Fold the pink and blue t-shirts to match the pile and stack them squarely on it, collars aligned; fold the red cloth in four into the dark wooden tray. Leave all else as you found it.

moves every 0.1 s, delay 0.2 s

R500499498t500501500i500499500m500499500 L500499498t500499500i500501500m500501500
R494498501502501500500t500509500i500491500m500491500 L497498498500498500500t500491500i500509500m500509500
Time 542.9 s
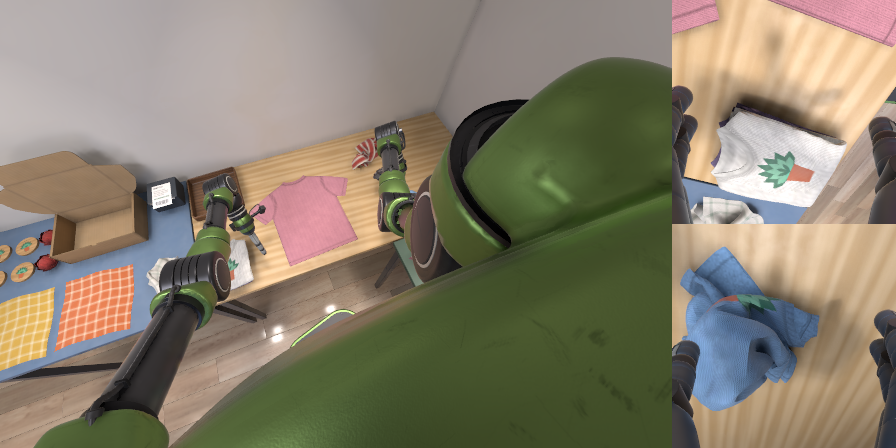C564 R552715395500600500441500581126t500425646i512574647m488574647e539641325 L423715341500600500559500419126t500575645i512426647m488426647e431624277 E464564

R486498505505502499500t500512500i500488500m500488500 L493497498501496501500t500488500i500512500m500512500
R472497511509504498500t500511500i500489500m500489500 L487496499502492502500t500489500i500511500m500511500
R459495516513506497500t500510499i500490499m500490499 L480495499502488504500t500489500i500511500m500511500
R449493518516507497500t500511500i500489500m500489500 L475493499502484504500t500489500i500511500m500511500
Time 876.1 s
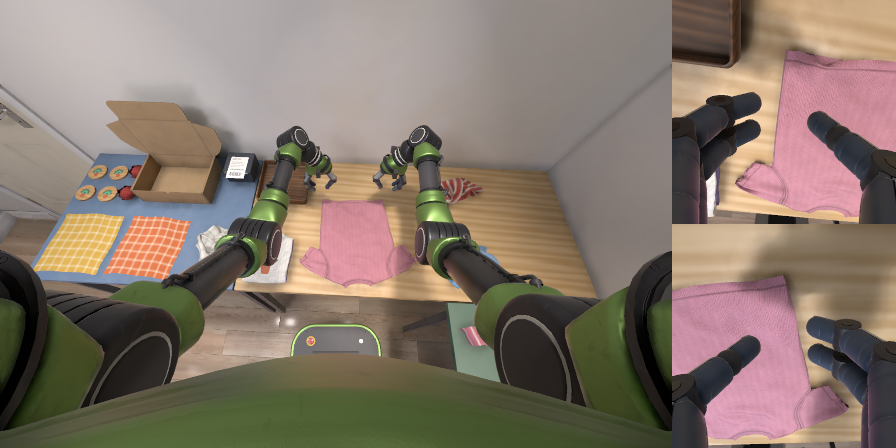C563 R547698391500600500600500500035t500473645i512525647m488525646e559634304 L484698390500600500600500501034t500527646i512475646m488475647e453633304 E500563

R499532499e500526504 L500532499e500526503
R499532499e500526504 L500532499e501526503
R500530499e500526503 L500530499e500526503
R500527499e500526503 L500527499e500526502
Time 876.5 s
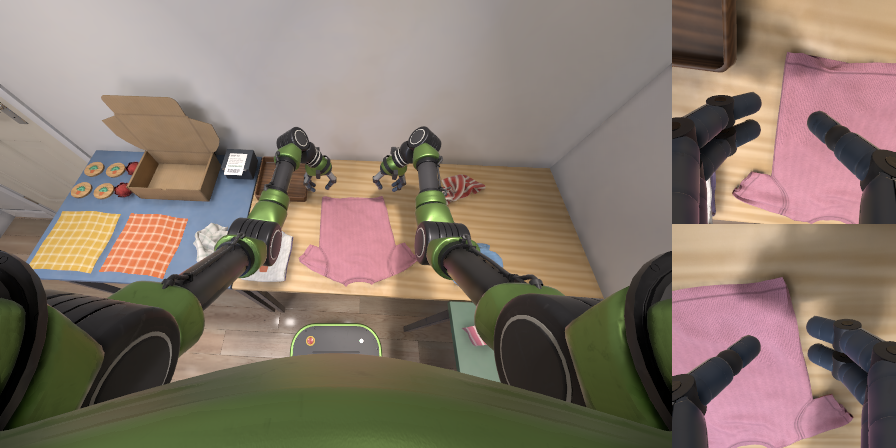C563 R547699390500600500600500500035t500473645i512525647m488525646e559634304 L484698390500600500600500501034t500527646i512475646m488475647e453633305 E500563

R500526498e500526503 L500527498e500527502
R500524498e500526503 L499525498e500527502
R500519499e500525502 L499520499e500526502
L499511499
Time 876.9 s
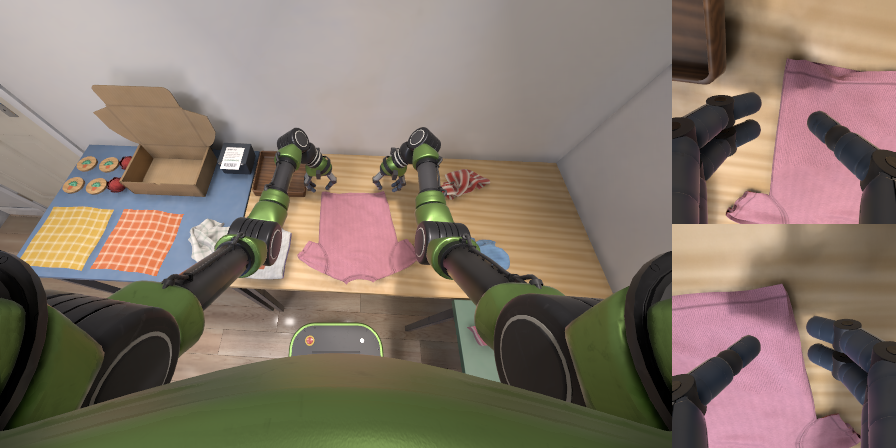C563 R547699390500600500600500500035t500473645i512525647m488525646e559634304 L484699390500600500600500501034t500527646i512475646m488475647e453633305 E500563

R499504499
hold
hold
hold
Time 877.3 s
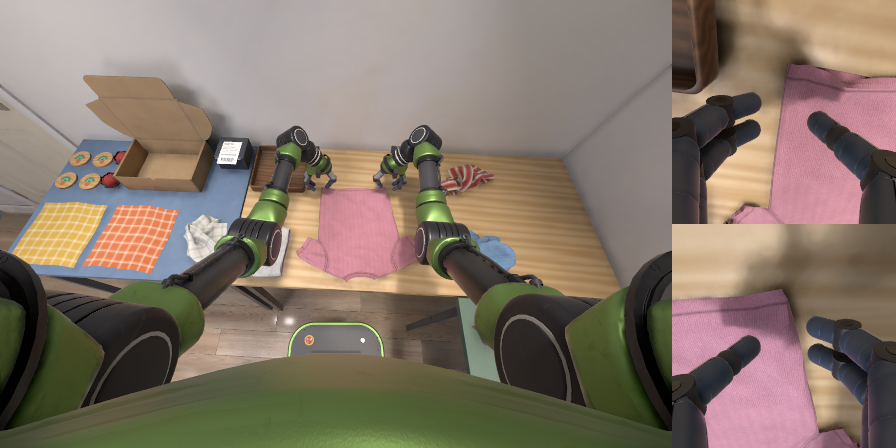C563 R548697390500600500600500500035t500473645i512525647m488525646e559634304 L484697390500600500600500501034t500527646i512475646m488475647e453633304 E500563

hold
L500499498t500499500m500501500
R495499499 L497498492501501500500t500495500i500504500m500505500
R490498499 L494497483501502500500
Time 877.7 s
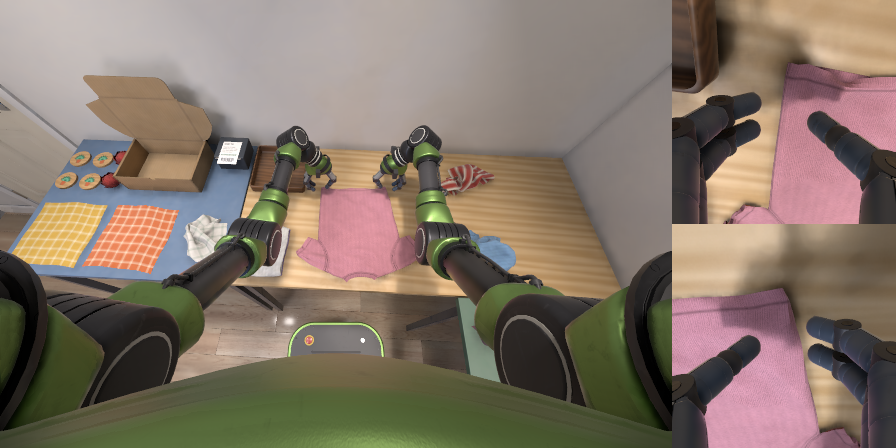C563 R547697390500600500600500500035t500473645i512525647m488525646e559634304 L484697390500600500600500501034t500527646i512475646m488475647e453633305 E500563

R481496499 L490495472500504500500t500496500i500504500
R474495499 L487493463500505500500t500494498i500504499m500504499
R468495498 L486493458500506500500t500499500i500502500m500501500
R466496498 L485494456500506500500
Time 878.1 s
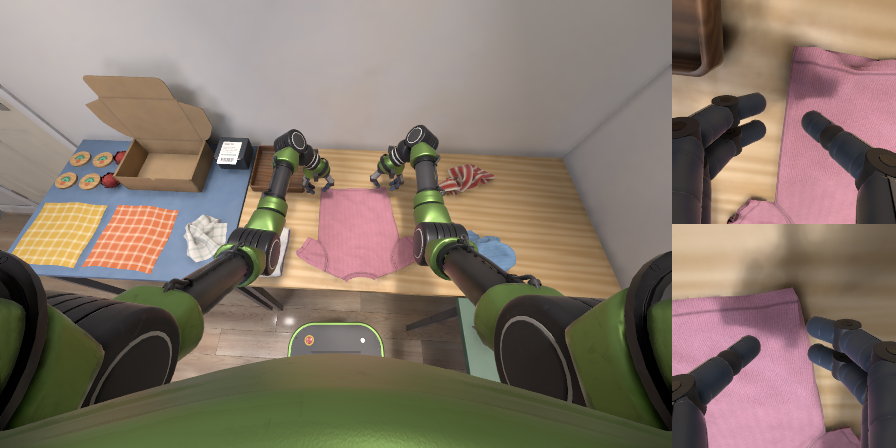C563 R544697390500600500600500500035t500473645i512525647m488525646e558634304 L482696385500600500600500498025t500522646i512479646m488480647e452636300 E500563

R465497498500499500500 L486495457500506500500
R465497499 L487495458499505500500
R463498499 L488496459499505500500
R462498499 L489498460499506500500
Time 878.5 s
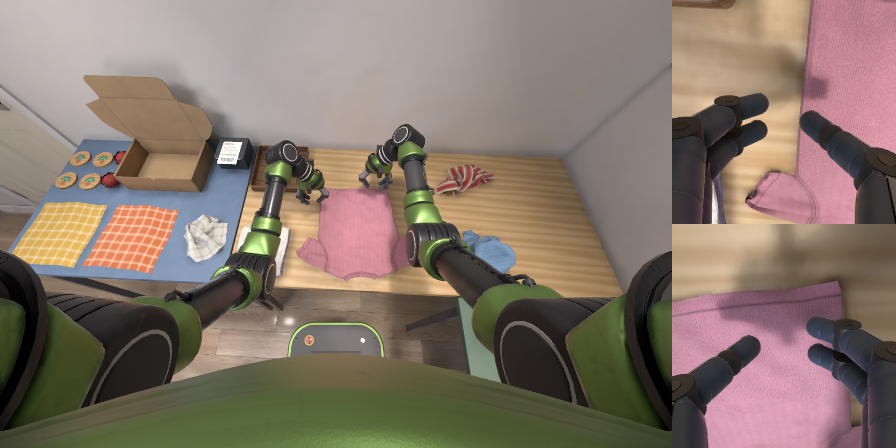C563 R533696390500600500600500500035t500473645i512525647m488525646e554634304 L478694371500600501600500492023t500521646i512480646m488480646e450644288 E500563

R460499499 L490499461500506500500
R458499499 L491500462500507500500
R456499499 L492501463500507500500
R455500498 L492502463499507500500
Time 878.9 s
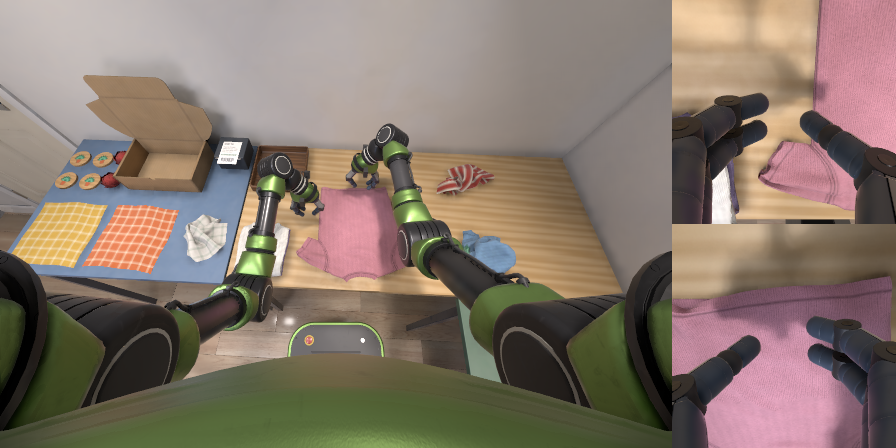C563 R521696390500600500600500501035t500473645i512525647m488525646e549634304 L474694359500600501599500485023t500521646i512480646m488480646e448649277 E500563

R454501498 L493503464499507500500
R454501498 L493503465500507500500
R454501498 L494504468500507500500
R456502498 L495505470500507500500
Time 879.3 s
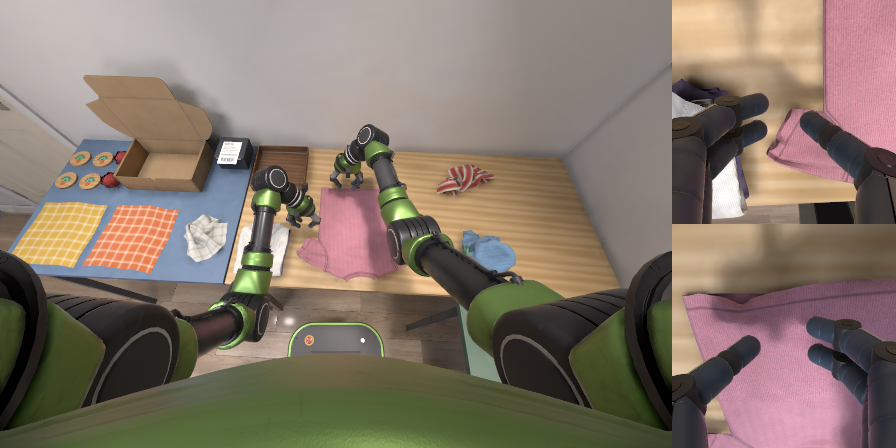C563 R507696390500600500600500501035t500473645i512525647m488525646e543632306 L472694347500600501597500478023t500521646i512480646m488480646e446652267 E500563

R458506498 L496509473499506500500
R462510499 L498513477499506501500
R469514499 L498517482500505501500
R477514499 L499518487500504500500
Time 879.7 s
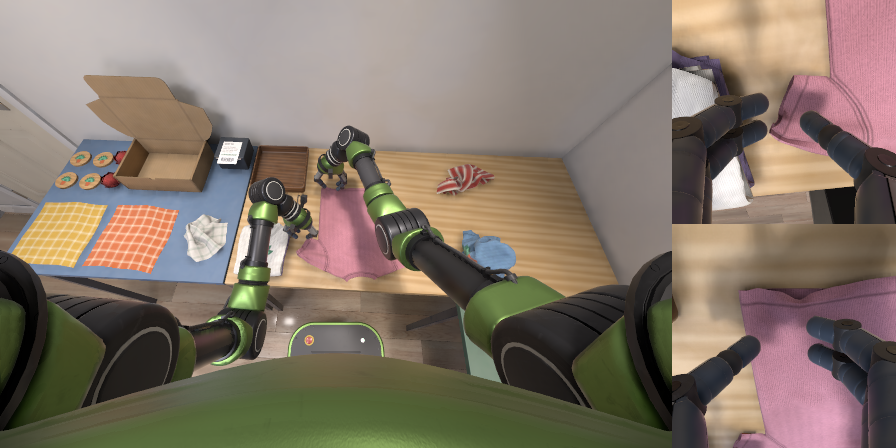C563 R493697390500600500600500501035t500473645i512525647m488525646e536628308 L470697338500600501596500470023t500521646i512480646m488480646e445654258 E500563

R487510498 L500513492
R494505498 L500507496500501500500
L501502498
hold
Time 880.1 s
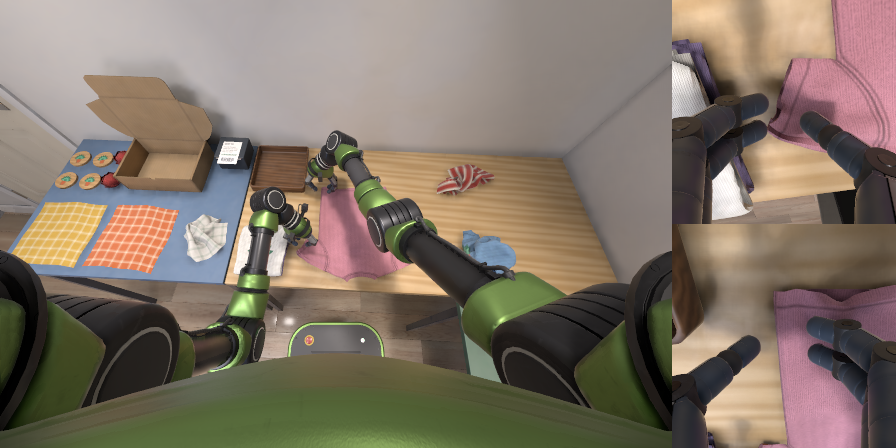C563 R485702390500600500600500501035t500473645i512525647m488525646e531624311 L470702334500600500594500467023t500521646i512480646m488480646e445654254 E500563

hold
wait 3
R501499499 L501499500
hold
hold
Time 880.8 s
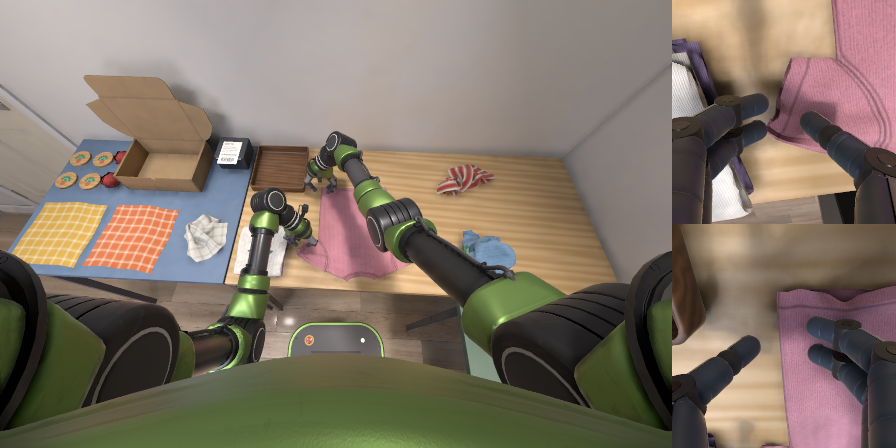C563 R485702390500600500600500501035t500473645i512525647m488525646e531624311 L470702334500600501594500466023t500521646i512480646m488480646e445654254 E500563

hold
R501502499 L501503499
R501506499 L501506499
R501508499 L501509498
R501509499 L501509498
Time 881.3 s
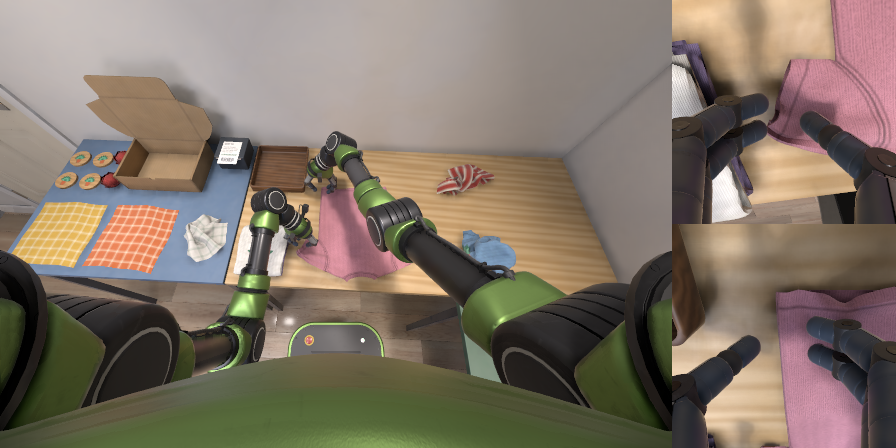C563 R485702390500600500600500501035t500473645i512525647m488525646e531623311 L470703334500600501594500466023t500521646i512480646m488480646e445654254 E500563

R501510498 L501509498499500500500
R501509498 L501509498
R501506499
hold
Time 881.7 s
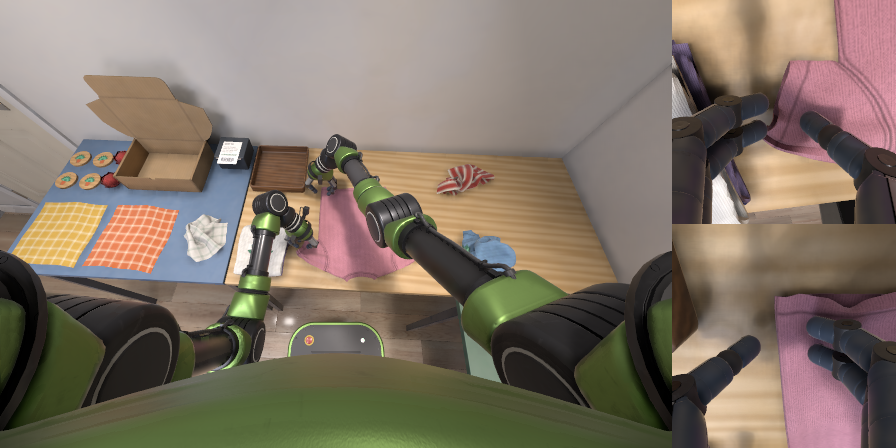C563 R485706390500600500600500501035t500473645i512525647m488525646e530622313 L470706334500600500594500466023t500521646i512480646m488480646e445654254 E500563

L500501499
hold
hold
hold
hold
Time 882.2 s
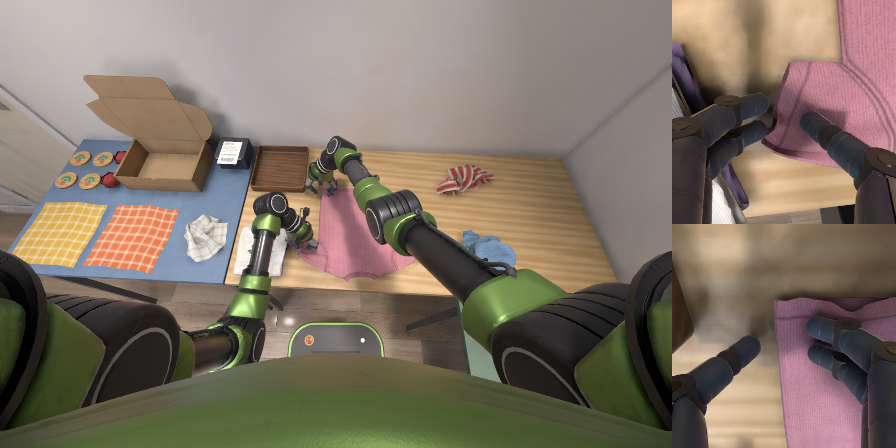C563 R485707390500600500600500501035t500473645i512525647m488525646e530620314 L470707334500600500594500466023t500521646i512480646m488480646e445654254 E500563

R501500498 L501500499
R501501498 L501501499
L501502499
R500501498 L500503499
R500501498 L500503499
R500501498 L500503499
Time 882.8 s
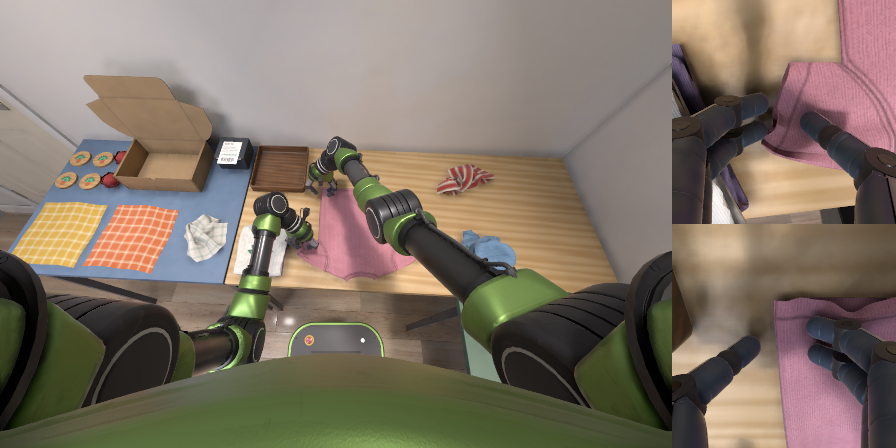C563 R485708390500600500600500501035t500473645i512525647m488525646e530620314 L470708334500600500594500466023t500521646i512480646m488480646e445654254 E500563

hold
R501500499 L500503499
R501500499 L500502499
Lt500501500
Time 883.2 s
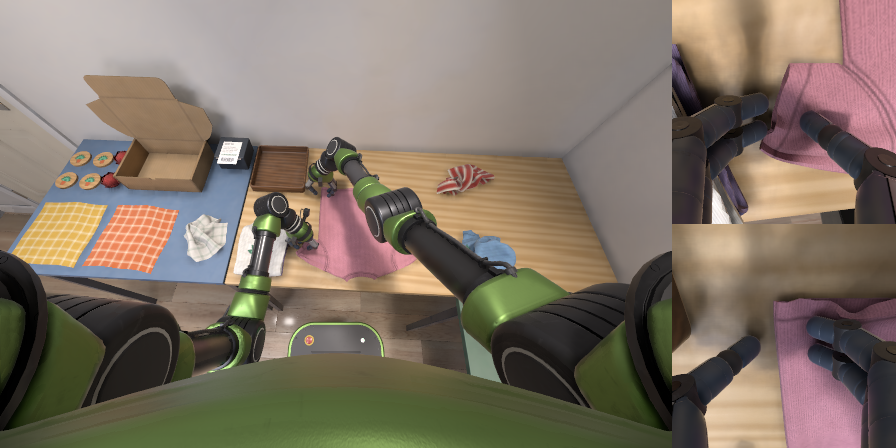C563 R485708390500600500600500501035t500473645i512525647m488525646e530619315 L470708334500600500594500466023t500521645i512480646m488480646e445654254 E500563

R501501499
hold
hold
hold
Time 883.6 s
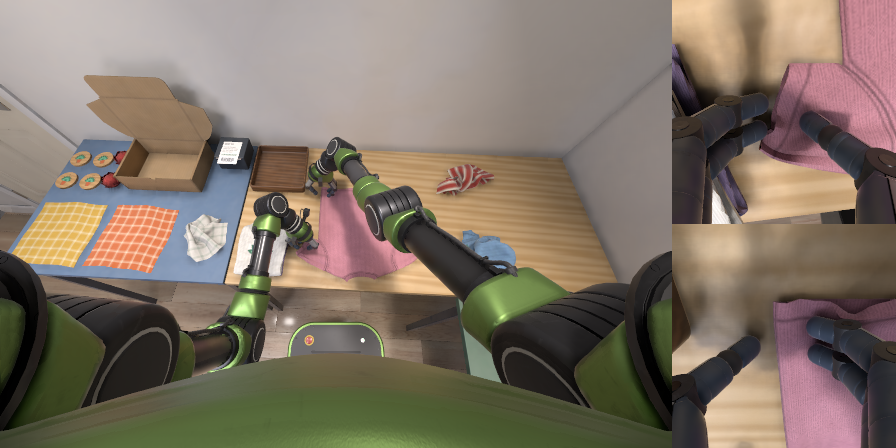C563 R485708391500600500600500501035t500473645i512525646m488525646e529618316 L470709334500600500594499466023t500521645i512480646m488480646e445654254 E500563

hold
Lm500501500
Rt500504500i500496500m500496500 L501501499t500497500i500504500m500505500
L502501499
R502501498t500504500i500496500m500496500 L503502499t500496500i500504500m500505500
R503500497t500504500i500496500m500496500 L503501498t500497501i500504500m500505500
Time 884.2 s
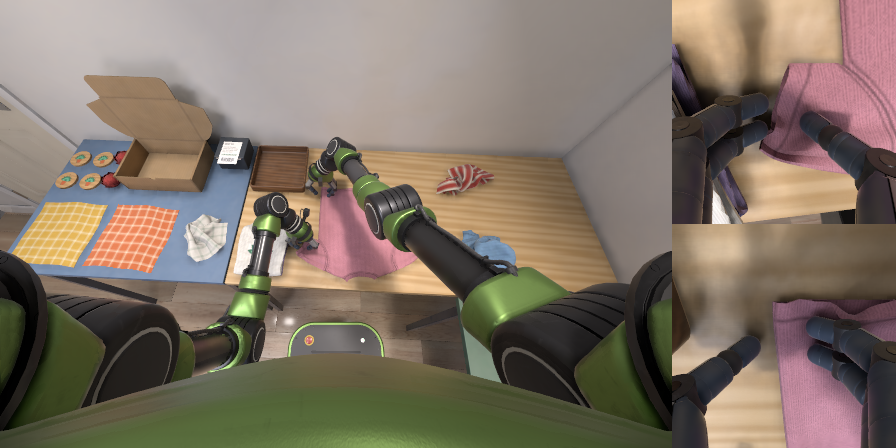C563 R485709391500600500600500501033t500474645i512524646m488525646e529618316 L470709334500600500594499466022t500520645i512481646m488481647e445654254 E500563

R503500497t500504500i500496500m500496500 L503501498t500497501i500504500m500505500
R503500497t500504500i500496500 L503502498t500497501i500504500m500505500
R503500498t500504500i500496500m500496500 L503502498t500496500i500504500m500505500
Rt500504501i500496501 L503502498t500496500i500504500m500505500
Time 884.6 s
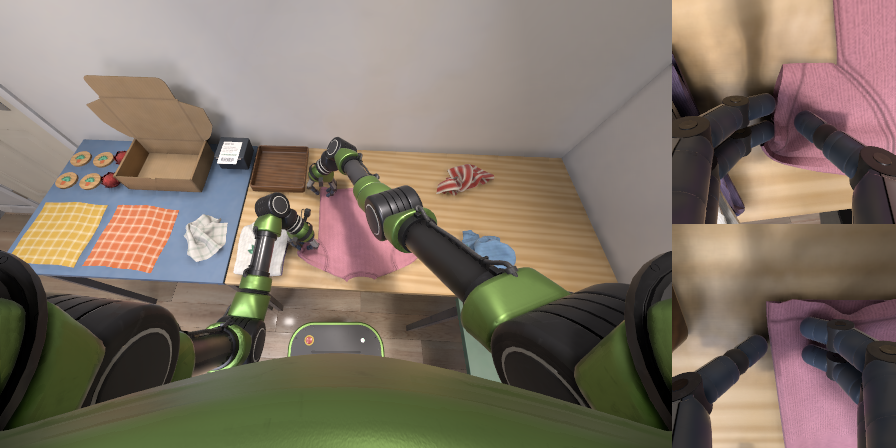C563 R486709391500600500600500501023t500479645i512520646m488520646e530619316 L471708334500600499594499466012t500516645i512486646m488487647e445654254 E500563

R503500498t500504501i500496501m500497501 Lt500496500i500504500m500505500
R503501498t500505500i500496500m500497500 Lt500496501i500504501m500506500
Rt500506500i500495500m500496501 Lt500496500i500505500m500506499
Rt500506499i500495500m500496500 Lt500496501i500505500m500506500
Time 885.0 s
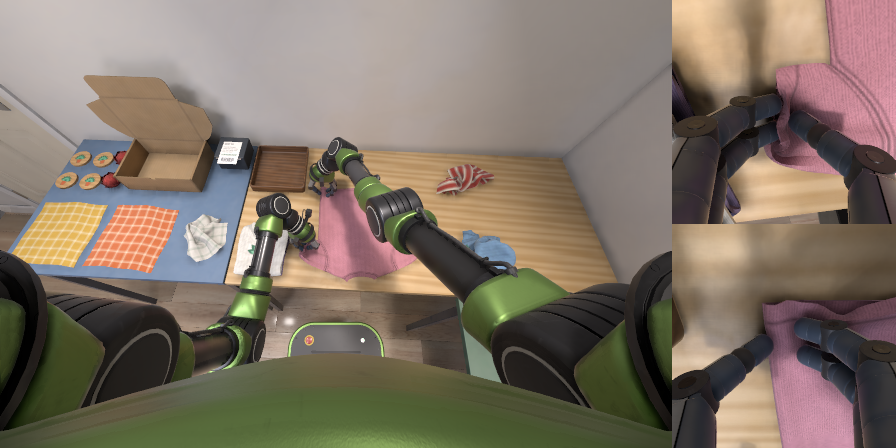C563 R486708391500600500600500501015t500484646i512515647m488516646e530619315 L472709334500600499594499466003t500511645i512490646m488492647e445654254 E500563

Rt500506500i500495500m500496500 L500502499t500501500i500506499
Rt500506500i500495500m500495500 Li500506500
Rt500505500i500495500 Lt500497499i500502499m500503498
Rt500506499i500495500m500496500 Lt500486494i500509495m500511494
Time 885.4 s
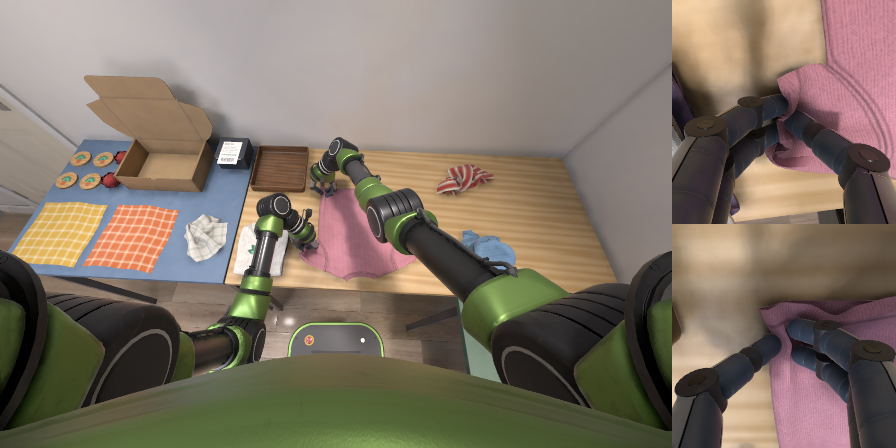C563 R487709391500600500600500501004t500490646i512511647m488512646e530620315 L472708334500600500594500466000t500509646i512495647m488496648e445654254 E500563

Rt500506499i500495500m500495500 Lt500475487i500517490m500519489
Ri500495500 Lt500470481i500522486m500524485
Rt500501499i500499500m500495500 Lt500472482i500522487
Rm500494500
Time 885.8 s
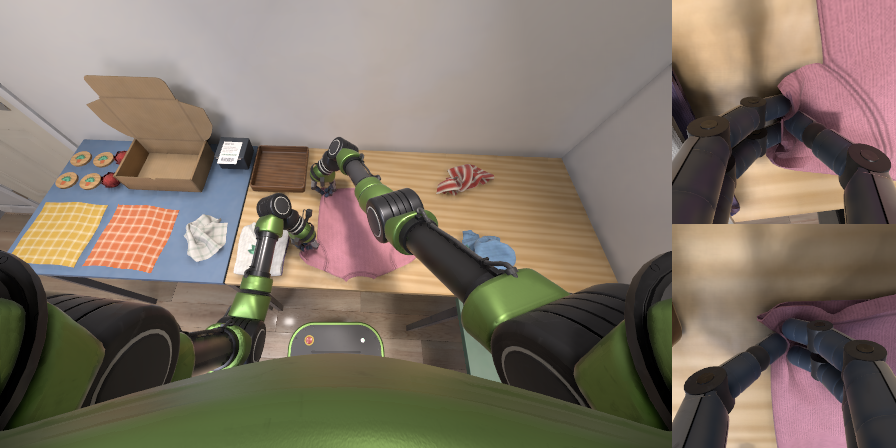C563 R487708391500600500600500501000t500494646i512507647m488509647e530620315 L472709334500600500594500466000t500508645i512496647m488498647e445654254 E500563

Rt500503498i500498499m500498499 Lm500523486
Rt500516493i500489495m500490495
Rt500526485i500481490m500483490
Rt500532479i500475486m500477487 L500498499
R501500498 L501494499500499500500
R501497498t500530480i500476487 L503488499501498499500
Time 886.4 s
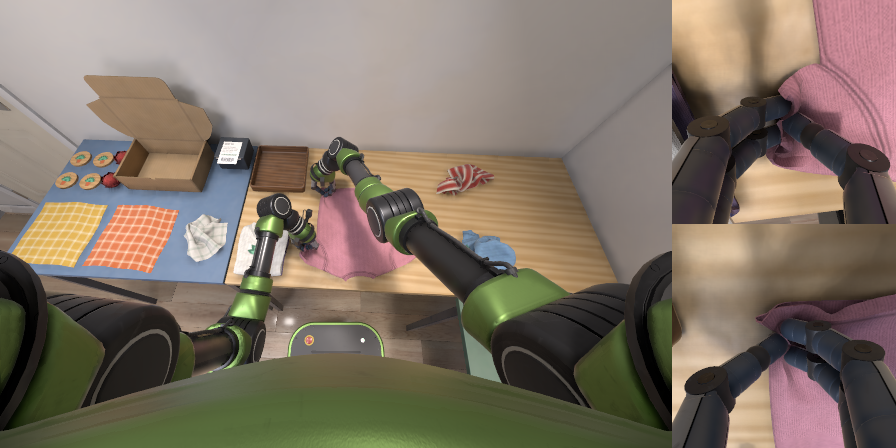C563 R487708391500600500600500501000t500495646i512506647m488506646e530620315 L472709333500600500594500466000t500507644i512497646m488498646e445654254 E500563

R502495497 L506482499501496498500
R503492497 L508477499501495498500
R504491497t500529480 L510476499500494497500
R504490498 L512476499500494497500
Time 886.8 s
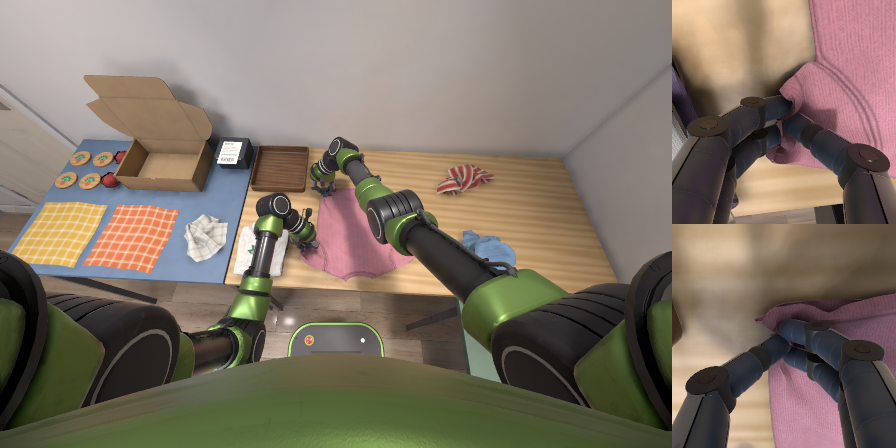C563 R487708390500600500600500501000t500496645i512506646m488506646e531621314 L473706333501600500595499468000t500506644i512497646m488498646e445654253 E500563

R505490498 L514477499499493496500
R506490499 L516478499499493495500
R507490499 L518479499499492495500
R508491499 L519481499500492495500
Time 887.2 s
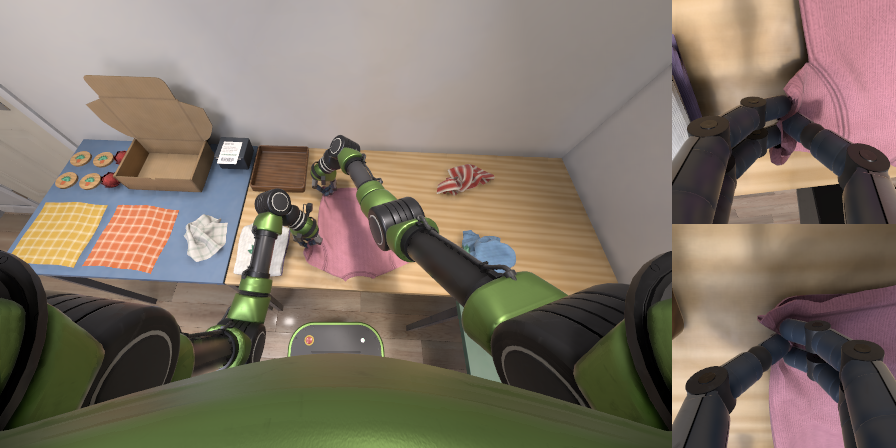C563 R488705390500600500600500501000t500496645i512506646m488506646e532624312 L476698333504600500597496475000t500506644i512497646m488498646e445655252 E500563

R509492498 L521483499500492495500t500474484
R509493499 L522486499500492495500
R509493499 L523489499499492494500
R510495499 L524491499499492494500
